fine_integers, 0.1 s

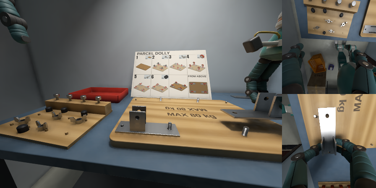R 428 -258 88, 1 0 -100, 100 2 1, 28, tips 0 -23 145, 12 22 146, -12 22 146. L 328 292 208, 0 0 -100, 0 -100 0, 126, tips 0 75 145, 12 -74 147, -12 -74 147. Base. Camera 190 12 154, 96 12 -25, 13 -99 0
42826,-25792,8754,21905,22457,47,2794,0,-2330,14456,1152,2183,14600,-1151,2166,14625,32817,29195,20841,-31414,0,7,12610,0,7513,14545,1151,-7402,14656,-1152,-7402,14656,0,0,0

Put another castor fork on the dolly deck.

41817,-25710,8655,21915,22466,239,1317,0,604,13077,1152,-90,13723,-1151,-332,13622,32803,29196,20853,-31415,0,6,12610,0,7513,14545,1151,-7402,14657,-1151,-7402,14656,2,-6,0
